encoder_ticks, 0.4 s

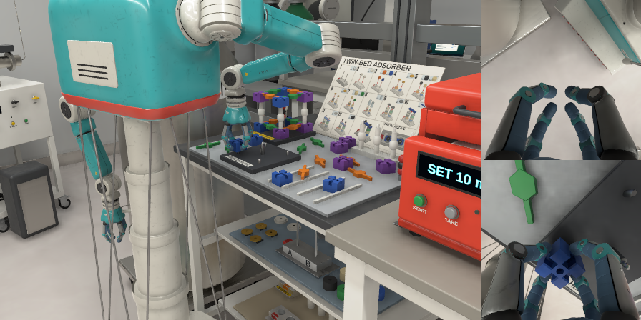R joints 68 33 -96 118 -118 73 29, 285 -95 915, 0 0 -100, -26 -97 0, 35, tips 0 -25 122, 24 0 122, 0 23 122, -24 0 123. L joints 6 30 -89 50 -163 21 -15, 82 341 532, 0 0 -100, 0 -100 0, 20, tips 0 17 123, 17 0 123, 0 -17 123, -17 0 123. Torso joints 590. Base. Camera -755 -1005 1361, 71 62 -34, 64 -76 -4
2826,2420,961,3388,704,2879,2375,35,0,-25,122,24,0,122,0,23,122,-24,0,123,2114,2390,1035,2618,194,2286,1876,20,0,17,123,17,0,123,0,-17,123,-17,0,123,590,0,0,2048

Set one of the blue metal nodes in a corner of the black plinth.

2812,2418,953,3377,686,2868,2372,20,0,-13,118,7,0,114,0,6,115,-6,0,115,2114,2390,1035,2618,194,2286,1876,20,0,17,123,17,0,123,0,-16,123,-17,0,123,590,0,0,2048
